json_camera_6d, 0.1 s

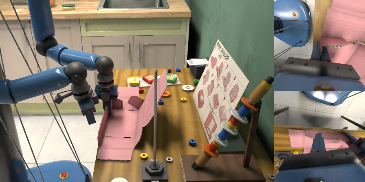R -173 111 1187, 14 77 63, -35 -55 76, 0. L -128 90 1392, 2 88 48, 100 1 -7, 7. Base. Camera 753, -2 -88 -48
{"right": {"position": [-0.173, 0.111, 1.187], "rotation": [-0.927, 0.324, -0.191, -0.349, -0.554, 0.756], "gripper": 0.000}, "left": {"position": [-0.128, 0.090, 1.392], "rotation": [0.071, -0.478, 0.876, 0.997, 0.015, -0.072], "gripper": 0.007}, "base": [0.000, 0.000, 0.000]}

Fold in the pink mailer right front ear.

{"right": {"position": [-0.177, 0.122, 1.185], "rotation": [-0.971, 0.237, -0.020, -0.166, -0.617, 0.769], "gripper": 0.000}, "left": {"position": [-0.128, 0.093, 1.395], "rotation": [0.070, -0.475, 0.877, 0.997, 0.021, -0.068], "gripper": 0.000}, "base": [0.000, 0.000, 0.000]}
